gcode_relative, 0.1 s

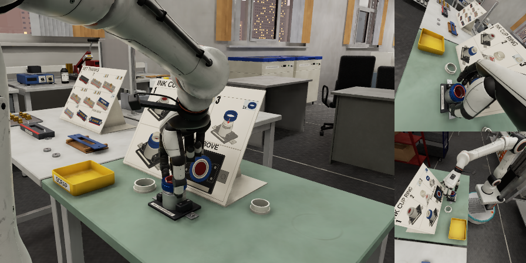R 558 155 71, -1 0 -100, 72 69 -1, 76, tips 21 18 177, 34 115 178, 9 115 178, -14 57 94, -31 56 84. Camera -11 -232 371, 84 48 -26, 50 -87 1

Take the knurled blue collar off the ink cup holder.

G91 G1 X-0.3 Y0.0 Z-0.3 A0.0 B-0.2 C-4.7 S76.0
